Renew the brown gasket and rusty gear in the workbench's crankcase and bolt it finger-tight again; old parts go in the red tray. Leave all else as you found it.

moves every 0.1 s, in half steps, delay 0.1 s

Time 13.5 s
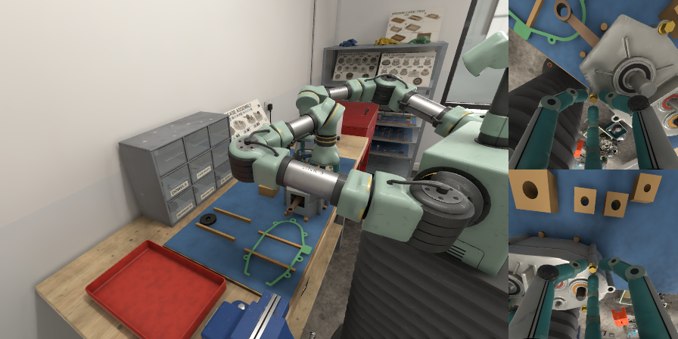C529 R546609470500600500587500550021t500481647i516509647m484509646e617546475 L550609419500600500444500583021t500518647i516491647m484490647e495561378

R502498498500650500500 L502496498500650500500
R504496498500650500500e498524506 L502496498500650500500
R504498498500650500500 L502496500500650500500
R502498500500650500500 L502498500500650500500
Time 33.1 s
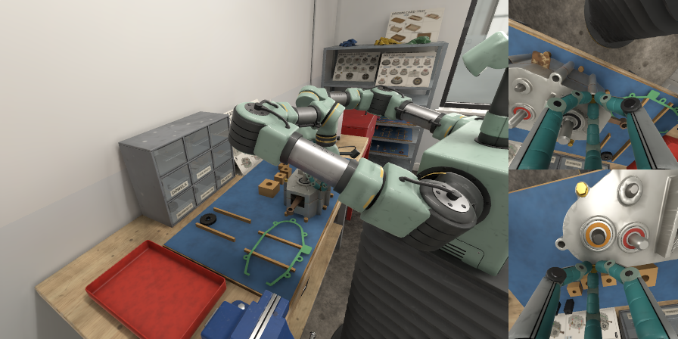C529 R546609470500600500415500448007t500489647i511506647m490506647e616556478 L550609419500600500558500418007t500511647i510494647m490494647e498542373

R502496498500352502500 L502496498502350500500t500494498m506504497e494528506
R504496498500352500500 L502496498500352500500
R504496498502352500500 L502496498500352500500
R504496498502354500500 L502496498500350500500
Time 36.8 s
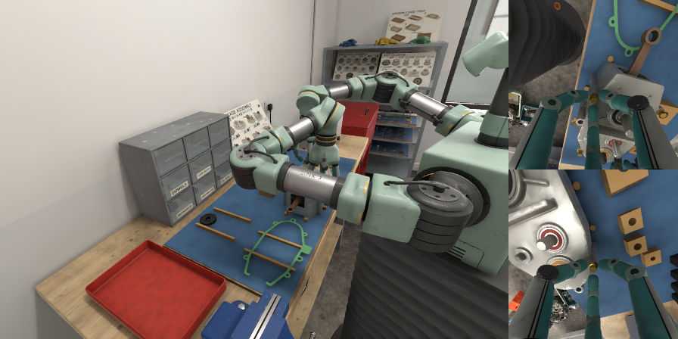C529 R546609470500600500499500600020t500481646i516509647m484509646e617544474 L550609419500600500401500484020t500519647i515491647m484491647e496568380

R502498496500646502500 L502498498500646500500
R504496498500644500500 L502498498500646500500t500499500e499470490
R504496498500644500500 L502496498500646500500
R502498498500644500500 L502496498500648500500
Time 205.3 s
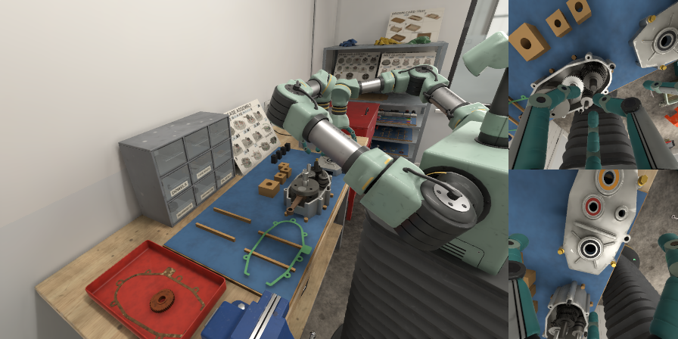C529 R584610500500600500571500430142t500401636i586549635m415549636e653542486 L555596460500600500550500587029t500507644i526485646m474485646e520538399

Lt500493497 B495475534
R508498500 B494465547
B493455559
B493448569
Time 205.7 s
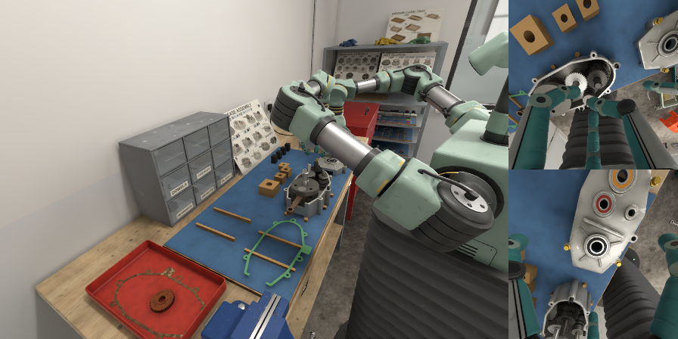C529 R580610499500600501577500436142t500401636i586549635m415549636e651542491 L554596458500600500543500590025t500499641i526485646m474485646e525538394

B492443577
B492441581
B492439582
Lt500501500 B493440580
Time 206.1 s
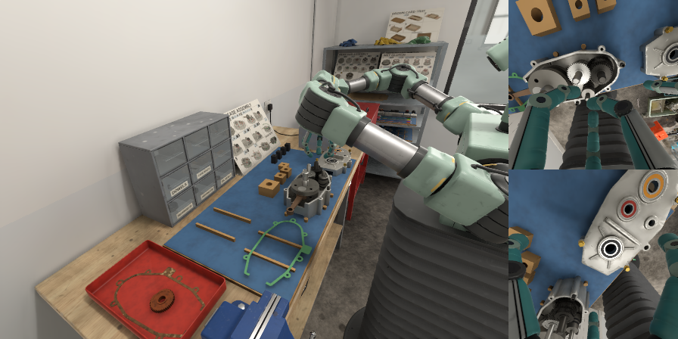C529 R572610500500600500588500453142t500401636i586549635m415549636e642542506 L555596454500600500524500597026t500498640i526485646m474485646e539538385

L500498498 B493443577
B493449570
Lt500500499 B493456560
Lt500499499 B494465548
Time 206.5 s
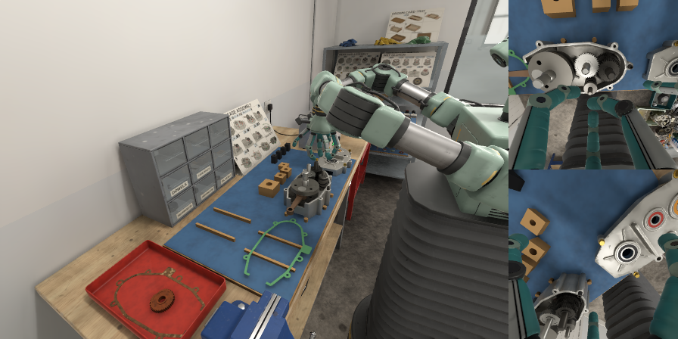C529 R563610498500600500596500472142t500401636i586549635m415549636e630542518 L556596449500600500502500600025t500499640i526485646m474485646e555538378

B495474535
Lt500498498 B497485520
hold
hold
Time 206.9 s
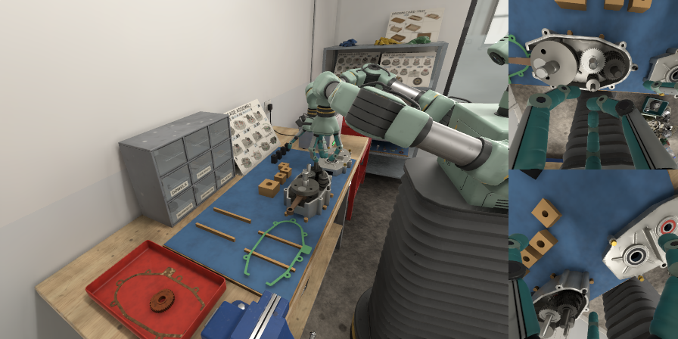C529 R558610496500600500598500483142t500401636i586549635m415549636e623542523 L556596447500600500492500600026t500497639i526485646m474485646e563538376

Lt500500499
hold
hold
Lt500500499
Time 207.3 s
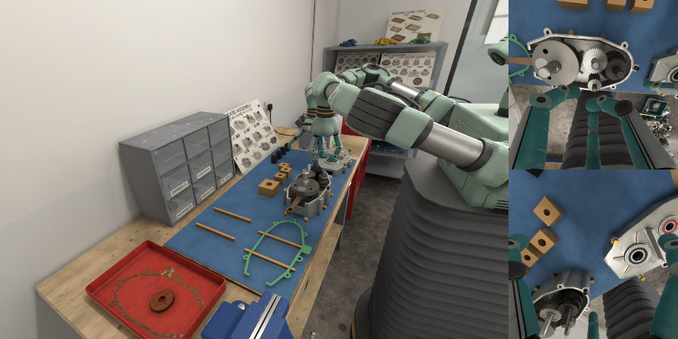C529 R558610495500600500599500483142t500401636i586549635m415549636e623542523 L556596446500600500492500600026t500496637i526485646m474485646e563538376

hold
Lt500499499
Lt500499498
hold
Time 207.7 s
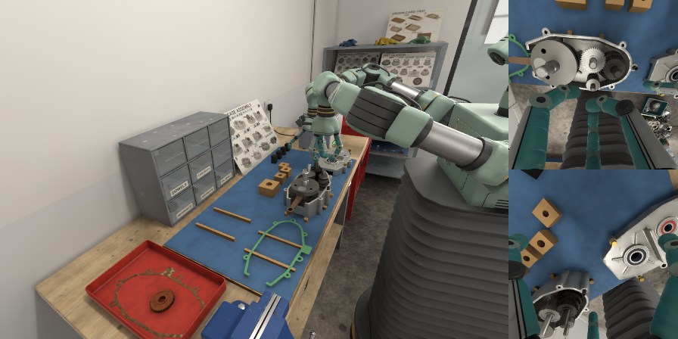C529 R558610496500600500598500483142t500401636i586549635m415549636e623542523 L556596447500600500492500600027t500496636i526485646m474485646e563538376

Lt500499498
Lt500498498
R508498498500504500500t500505504i496498504m504498504 L498498494500498500500t500498498
R518500499500510500500 L489498487502494502500t500498498
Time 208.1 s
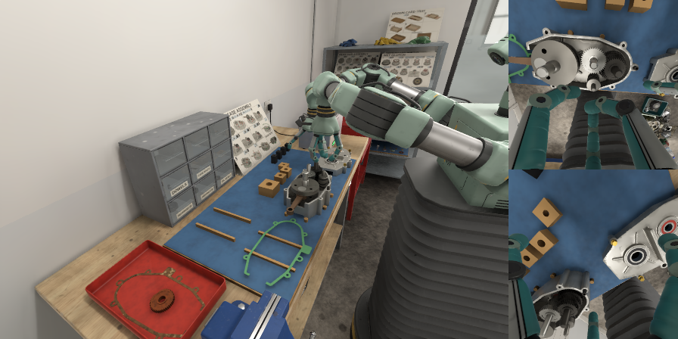C529 R558610496500600500598500483142t500401636i586549635m415549636e623542523 L556596447500600500492500600028t500494633i526485646m474485646e563538376

R536502502500522500500t500501501i498499502m501499502 L469498474506484502500
R556504507500536500500t500504502i494497503m506497503 L446498459510472505500
R574506510500546500500t500501501i498499501m501499501 L423498443514462507500
R582508511500552500500t500501501 L408500433516454509500t500500499
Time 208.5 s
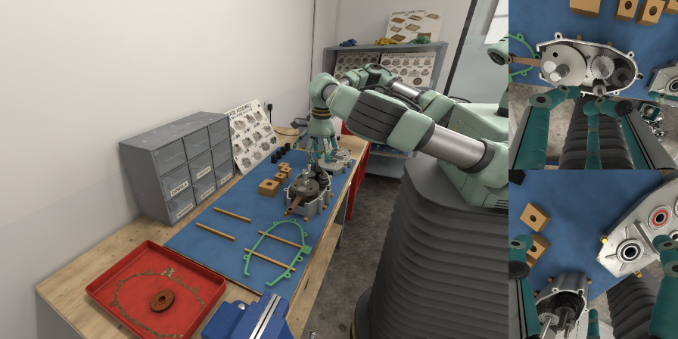C529 R565611497500600500595500469142t500406639i581547639m419547640e627542526 L550596443498600503481496598029t500493632i526485646m474485646e562539372

R584508511500554500500 L400500426517450511500
R582508509500554500500 L396500424517446511500
R574508508500548498500 L394500424517446511500
R562506508500538498500 L394500424517446511500t500500499
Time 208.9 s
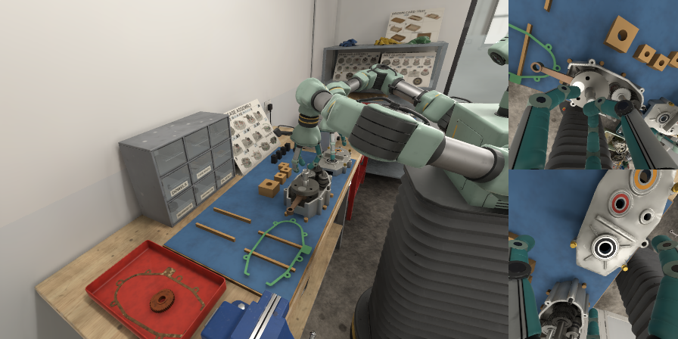C529 R579613499499600500580501441142t500406640i581547639m418547640e638544534 L533596431490599512454485587029t500493631i526485646m474485646e559542358

R542504504500526498500 L396502424517448511500
R524500501500514500500 L400508424519448511500
L408518427516454509500t500499498
L418532431512466507500
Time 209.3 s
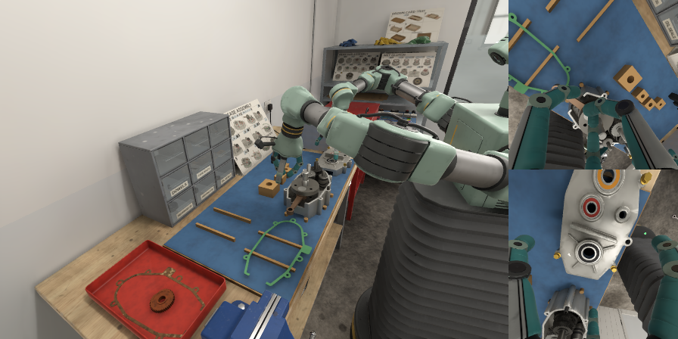C529 R585614500500600500571500429142t500406640i581547639m418547640e644546538 L514597418480596517431473567029t500493630i526485646m474485646e558546346

L431546438506480504500t500499499
L443560443
L453568443t500500501
L457572445
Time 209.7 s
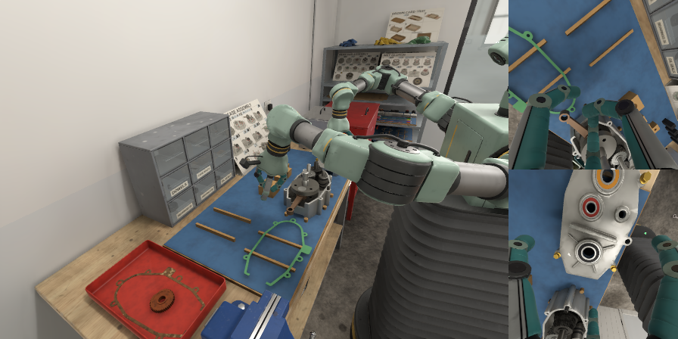C529 R585614500500600500571500429142t500406640i581547639m418547640e644546538 L502605408475595518424469557030t500491628i526485646m474485646e557553339

L465566452t500501501
L474552464t500501501
L485532477t500501502
L495512488t500500501
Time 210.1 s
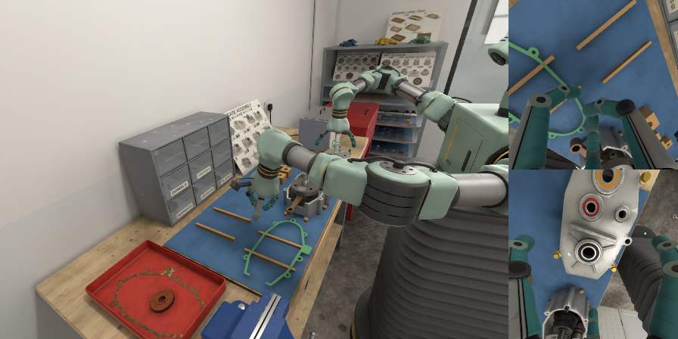C529 R585614500500600500571500429142t500406640i581547639m418547640e644546538 L496617400475595518424469557029t500492630i526485646m474485646e556560335

Lt500500499
Lt500500499
hold
Lt500500499
hold
L502498500
Lt500499499
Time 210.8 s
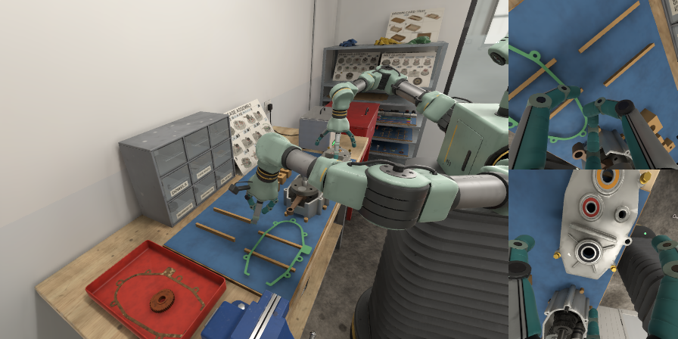C529 R585614500500600500571500429142t500406640i581547639m418547640e644546538 L495618399475595518424469557029t500492628i526485646m474485646e556561335

L502498502
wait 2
Lt500500501
L504496498
L504498498
L502508498t500501501
L502522496t500501502
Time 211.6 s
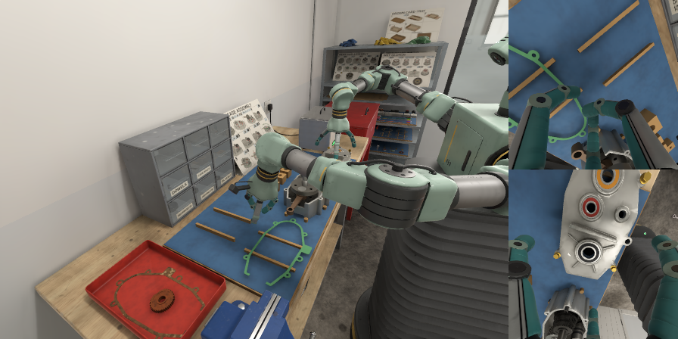C529 R585614500500600500571500429142t500406640i581547639m418547640e644546538 L495618400475595518424469557030t500491629i526485646m474485646e556561335

L502546496502498500500
L502562494
L502566494t500500499
L502556494t500501499
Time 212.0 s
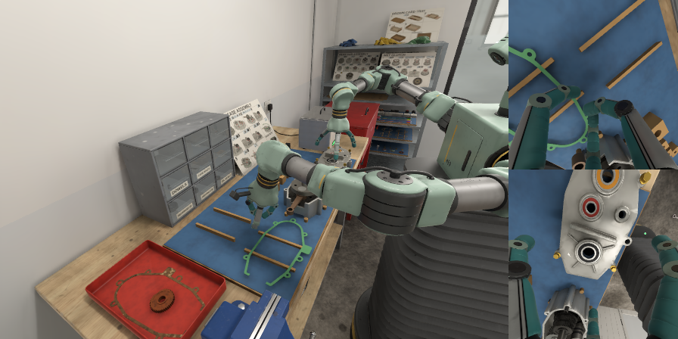C529 R585614500500600500571500429142t500406640i581547639m418547640e644546538 L495626399475595519423469556029t500492631i526485646m474485646e556567334

L508538494
L514522493t500500499
L521508489t500499498
L525500485
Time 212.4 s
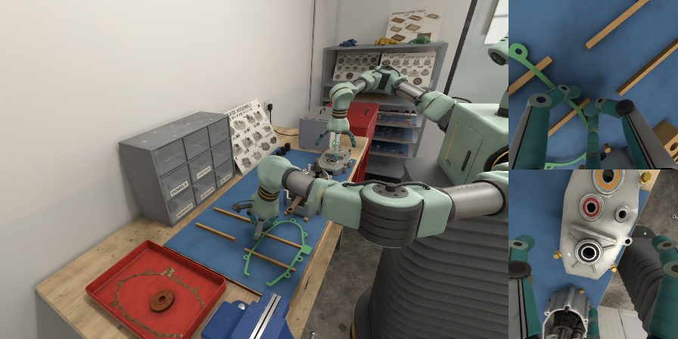C529 R585614500500600500571500429142t500406640i581547639m418547640e644546538 L496633398475595519423469556029t500493629i526485646m474485646e556570332

L527498486t500499499
L527498484
L525498485
L525496485
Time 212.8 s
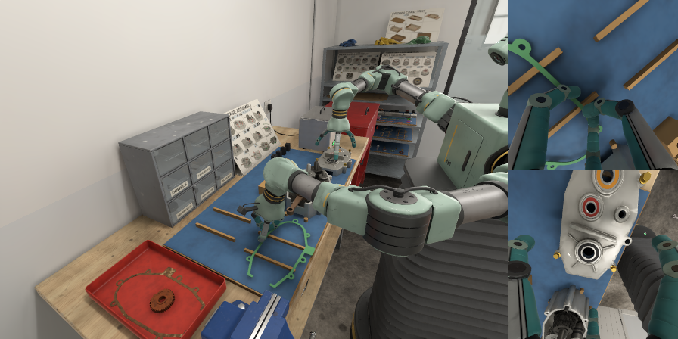C529 R585614500500600500571500429142t500406640i581547639m418547640e644546538 L500633396475595519423469556029t500492628i526485646m474485646e557570329

L525496485
L527496486t500500501
L527496484
L525494485t500500501
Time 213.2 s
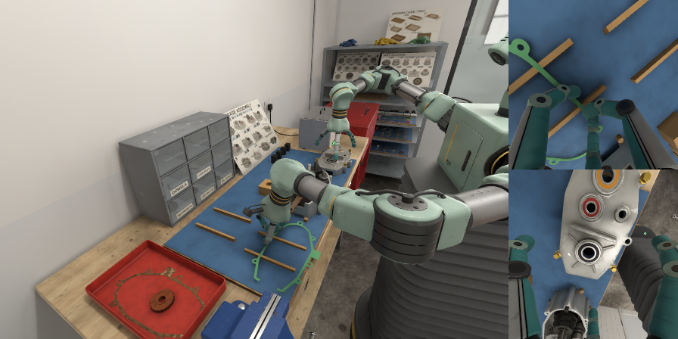C529 R585614500500600500571500429142t500406640i581547639m418547640e644546538 L504633394475595519423469556030t500492628i526485646m474485646e559570324

L513480487t500500501
L501466488t500501502
L509460482
L532468474502496502500t500500499
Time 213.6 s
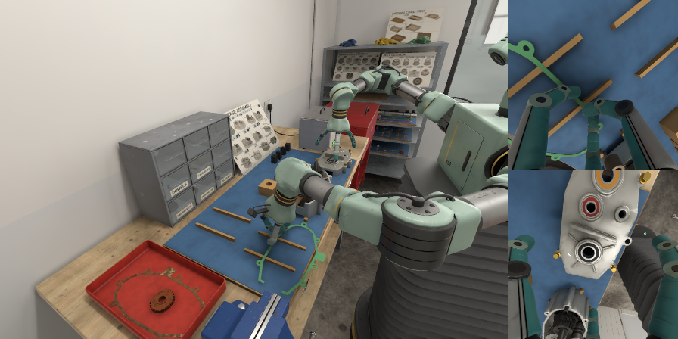C529 R585614500500600500571500429142t500406640i581547639m418547640e644546538 L506631392475595519423469556029t500492630i526485646m474485646e560569321

L564482460502494504500t500500499
L589494449504490504500
L606502442504490504500t500500499
L610504440504490504500
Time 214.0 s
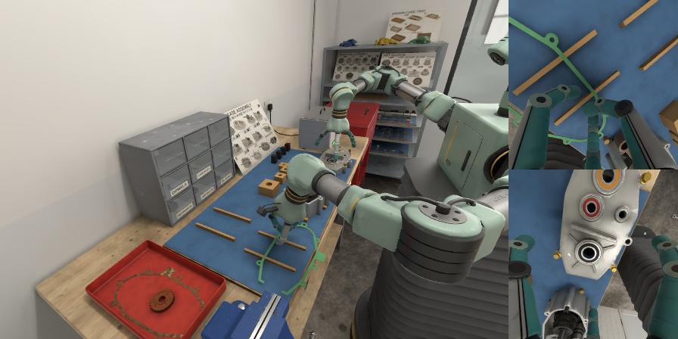C529 R585614500500600500571500429142t500406640i581547639m418547640e644546538 L514627386473594519422467554029t500492630i526485646m474485646e564567312

L608504442502490504500
L599504448502492504500t500500499
L581504459502492502500
L558502471
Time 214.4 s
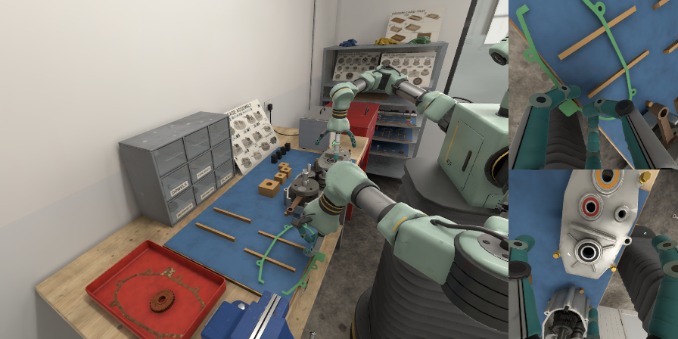C529 R585614500500600500571500429142t500406640i581547639m418547640e644546538 L532628376468593519420463548029t500492628i526485646m474485646e573568298

L531500484
L514498493t500500501
hold
L502498500500500500500t500500501
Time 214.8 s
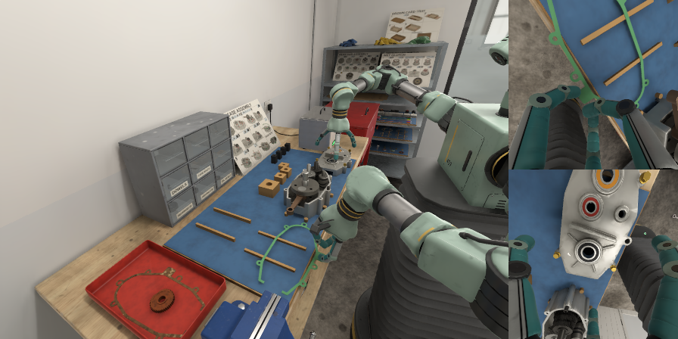C529 R585614500500600500571500429142t500406640i581547639m418547640e644546538 L539629372467593519420462546029t500492628i526485646m474485646e577569293

Lt500500501
Lt500500501
Lt500500501
L504506500502500502500
L504516500504498506500t500501500
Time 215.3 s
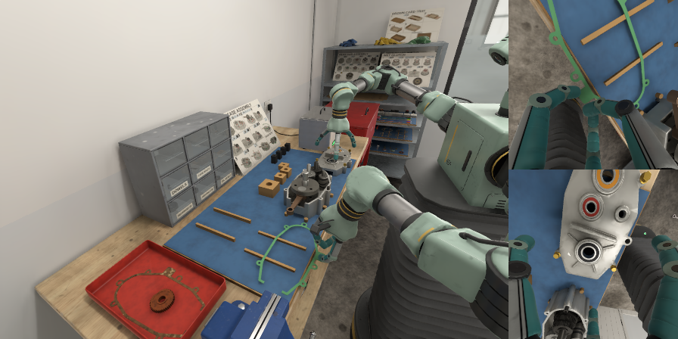C529 R585614500500600500571500429142t500406640i581547639m418547640e644546538 L539629372468593519420462546029t500492630i526485646m474485646e577569293

L506528500505498510500t500502500
L504534500507498514500
L502536502t500501500
L498532504504498506500t500499499
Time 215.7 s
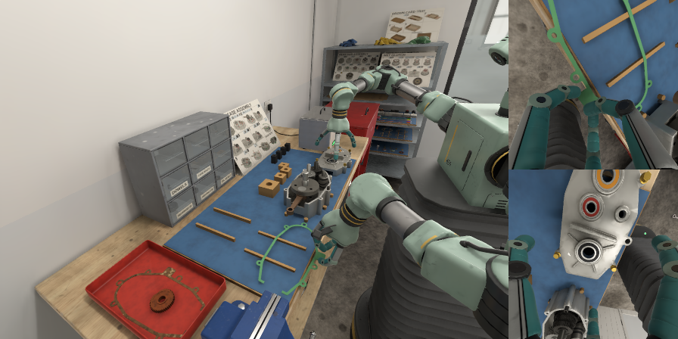C529 R585614500500600500571500429142t500406640i581547639m418547640e644546538 L540633373463590521421457544028t500494630i526485646m474485646e578572292

L496524504
L496520504
Lt500499499
L500504500
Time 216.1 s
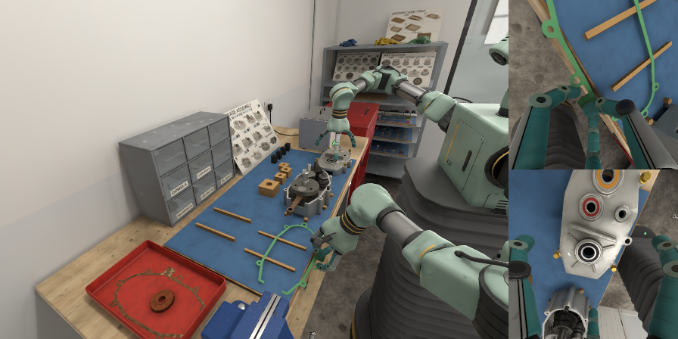C529 R585614500500600500571500429142t500406640i581547639m418547640e644546538 L539638373460589522422455543029t500493629i526485646m474485646e578575292

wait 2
L502498500i498501501m501501501
hold
Lt500500501
Lm502501500
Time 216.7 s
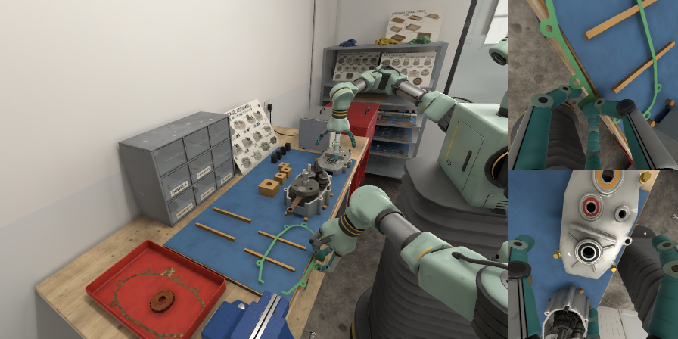C529 R585614500500600500571500429142t500406640i581547639m418547640e644546538 L538639373460589522422455543028t500492628i525486647m475486647e578576292

Lt500500501i498501500m502501500
hold
Lt500501500m502501500
Li498501500
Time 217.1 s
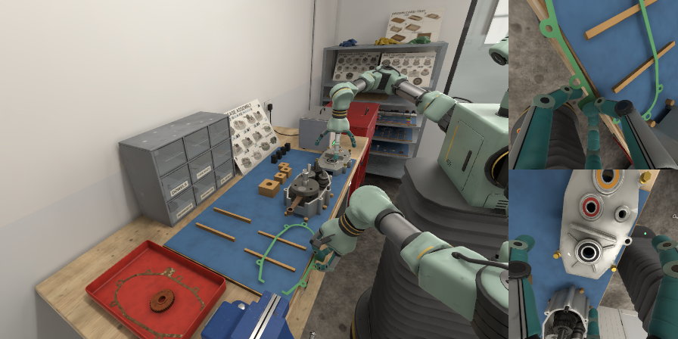C529 R585614500500600500571500429142t500406640i581547639m418547640e644546538 L538639373460589522422455543025t500492629i523487647m477487647e578576292

hold
Lm502501501
Li498501500m502501500
Lt500500499m502501500
Lm502501500
hold
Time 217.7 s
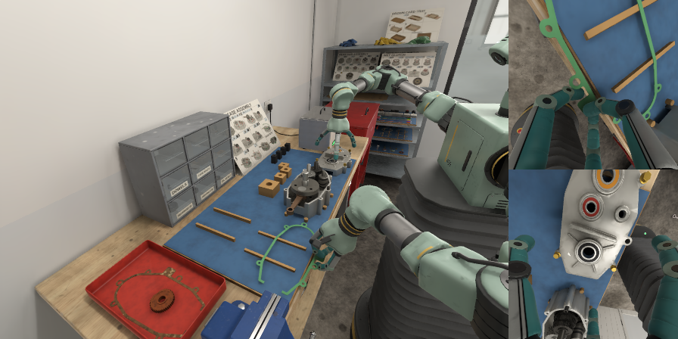C529 R585614500500600500571500429142t500406640i581547639m418547640e644546538 L538639373460589522422455543020t500493628i520488647m480489648e578576292

Lt500499499i499500500
hold
Lm501500500
Li499501500
hold
Lt500500501m501501500
Li499500500
Li499500500m501501500
Lt500500501m501501500
Lt500501500i499501500m501501500
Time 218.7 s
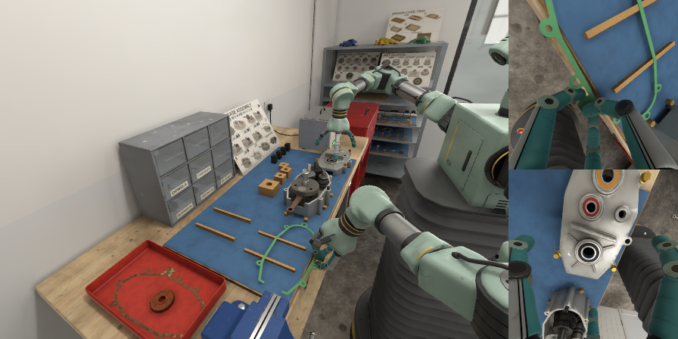C529 R585614500500600500571500429142t500406640i581547639m418547640e644546538 L538639373460589522422455543017t500492629i518489647m482490648e578576292

Lt500501500m502501499
Lt500501500
Li499501500m502501500
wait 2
Li499500500m502501499
Lt500499499m502501499
Lm502501499
hold
Lt500499499i499501500
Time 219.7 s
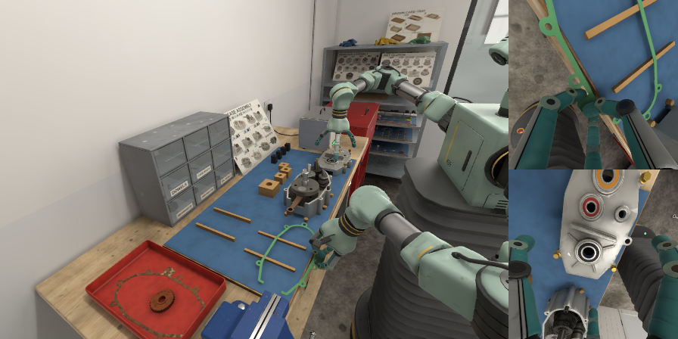C529 R585614500500600500571500429142t500406640i581547639m418547640e644546538 L538639373460589522422455543014t500492628i517490647m485491647e578576292

Lt500499499
Lm502500500
Lt500500501i498501500
Lm501501500
Lm502501499
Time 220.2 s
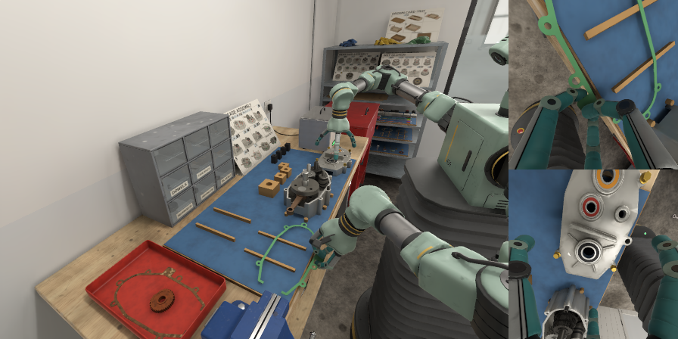C529 R585614500500600500571500429142t500406640i581547639m418547640e644546538 L538639373460589522422455543014t500491627i517491648m486491647e578576292

Lt500501502i497501499m501502499
Lt500501500
Lt500501500
Lt500501500m502501499
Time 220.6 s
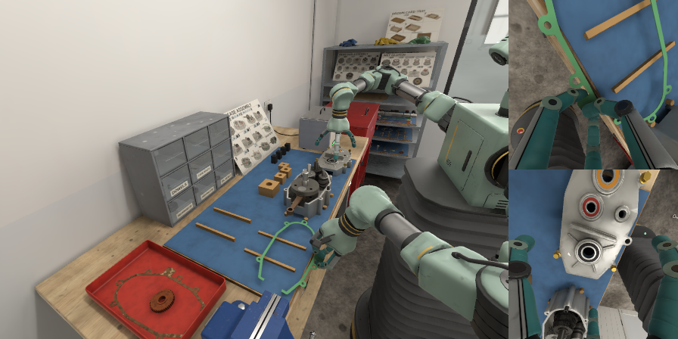C529 R585614500500600500571500429142t500406640i581547639m418547640e644546538 L538639373460589522422455543012t500492628i516491648m486493647e578576292

Lm502500499
hold
hold
hold
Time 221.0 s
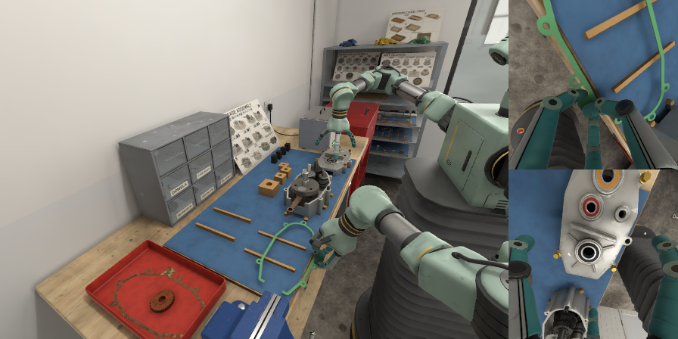C529 R585614500500600500571500429142t500406640i581547639m418547640e644546538 L538639373460589522422455543011t500492628i515491647m486493646e578576292

L502488500
L504478498
L509466490
L515462481
L518462473
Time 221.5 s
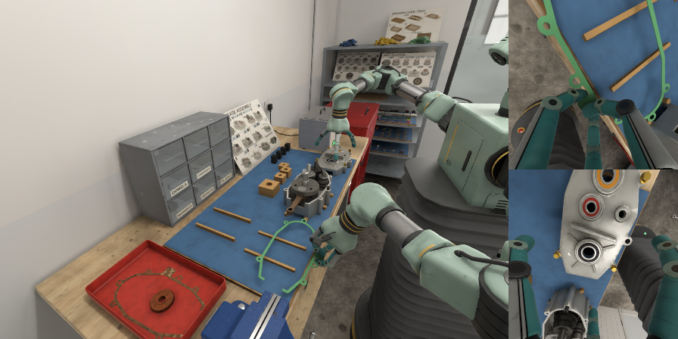C529 R585614500500600500571500429142t500406640i581547639m418547640e644546538 L539636373461589522422455543012t500492627i515491647m486493646e578575292

L518468473
L513480483
hold
L504496498
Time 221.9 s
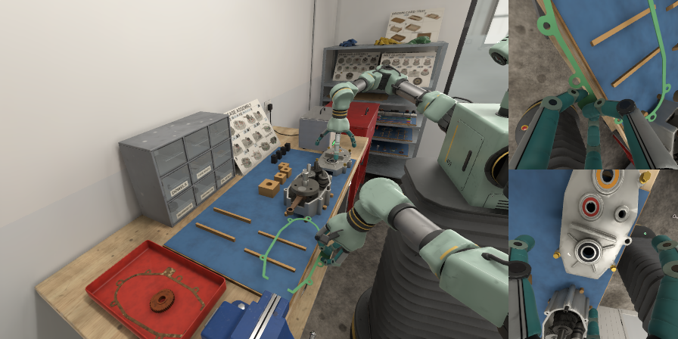C529 R585614500500600500571500429142t500406640i581547639m418547640e644546538 L541631369460589522422454543012t500492627i515491647m486493646e582573288

hold
hold
L502484498498502498500
L502468494496502494500e496476508
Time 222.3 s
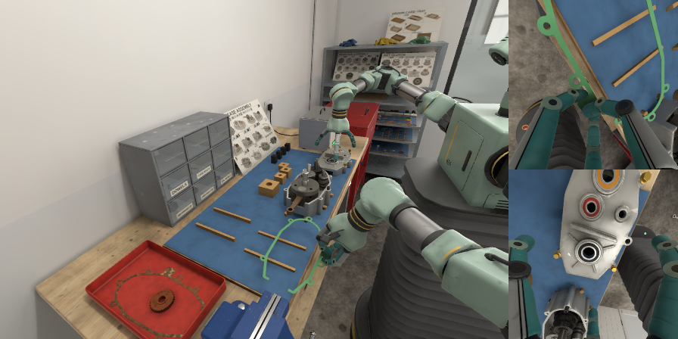C529 R585614500500600500571500429142t500406640i581547639m418547640e644546538 L541631369461589522422455543011t500492628i515491647m486493646e582573287

L501442490493502490500
L501422488489502483500
L502410496487504481500
L505408510487504481500
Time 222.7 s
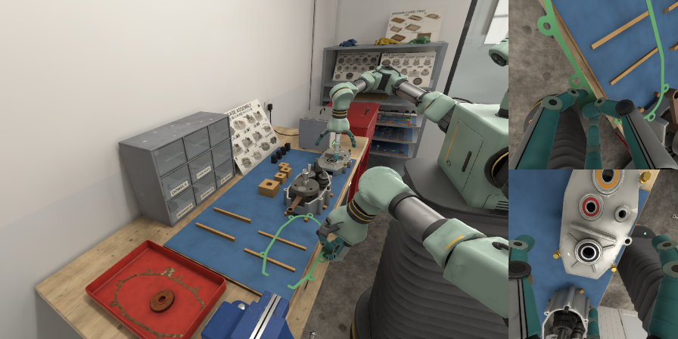C529 R585614500500600500571500429142t500406640i581547639m418547640e644546538 L541624367465592519420460545011t500492628i515491647m486493646e582568288

L510418543491504487500
L514426575
L516434603
L519438615
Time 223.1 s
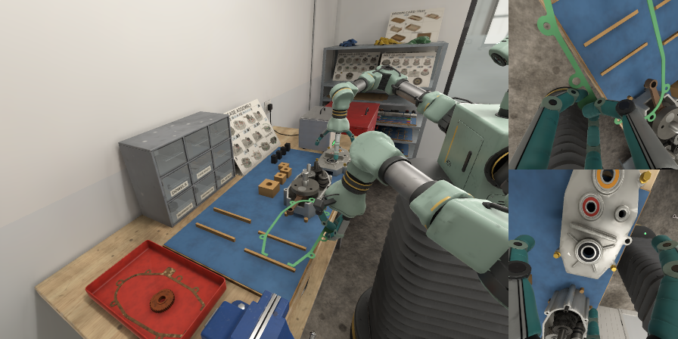C529 R585614500500600500571500429142t500406640i581547639m418547640e644546538 L543609372474595515418470549012t500492627i515491647m486493646e576559296

L521446621
L527458624
L531474626
L535486626
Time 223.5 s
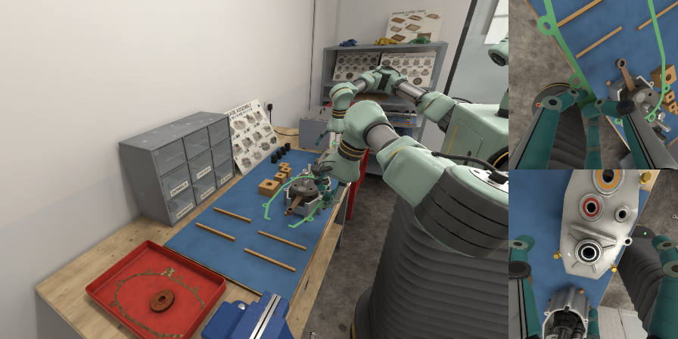C529 R585614500500600500571500429142t500406640i581547639m418547640e644546538 L546600392474595514418470549012t500492627i515491647m486493646e566551314

L535494628
L537496628
L537498628
L539498628
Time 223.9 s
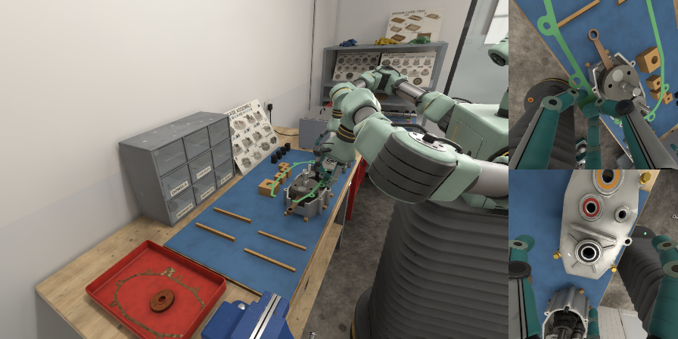C529 R585614500500600500571500429142t500406640i581547639m418547640e644546538 L551599415474596514418471549011t500492628i515491647m486493646e559547337

L535498622
L532498610
L525498584
L519498555
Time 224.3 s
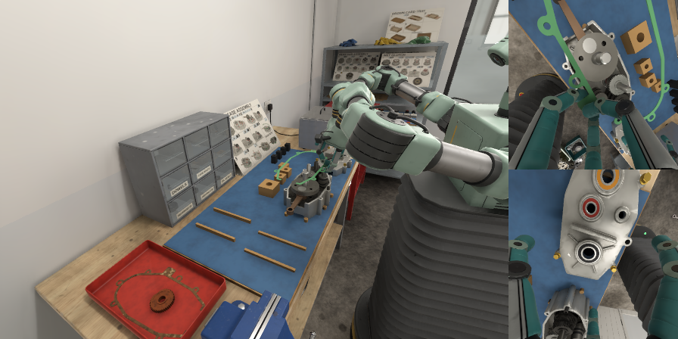C529 R585614500500600500571500429142t500406640i581547639m418547640e644546538 L557599436474596514418471549011t500492628i515491647m486493646e558545359

L510498527
hold
hold
hold
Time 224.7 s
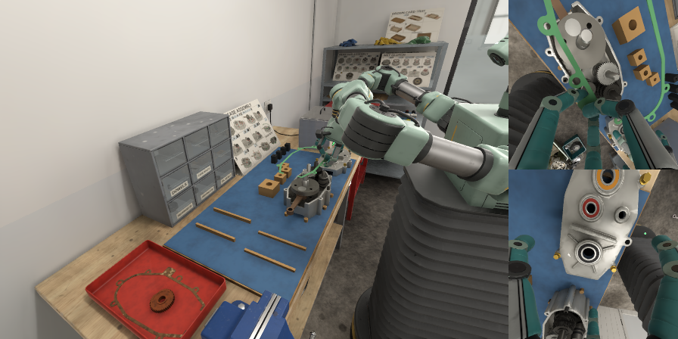C529 R585614500500600500571500429142t500406640i581547639m418547640e644546538 L559599444474596514418470549012t500492628i515491647m486493646e559545367

hold
hold
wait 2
L500496494
hold
